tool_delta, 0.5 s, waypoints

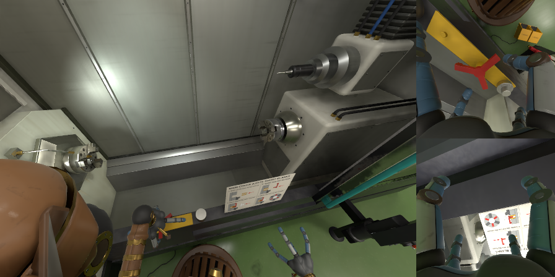R 483 1049 156, -13 34 93, -54 -81 22, 195, tips 0 -110 179, 110 0 179, 0 109 179, -109 0 179. L -284 913 188, -5 100 6, 22 7 -97, 110, tips 0 65 179, 146 0 158, 0 -64 179, -144 0 160. Base. Head 14 46. Camera 1335, 0 72 70, 100 0 0

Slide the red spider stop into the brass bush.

R500500500t500500500i500500500m500500500r500500500 L501503550497504501501t500500500i500500500m500500500r497500497 B500500500
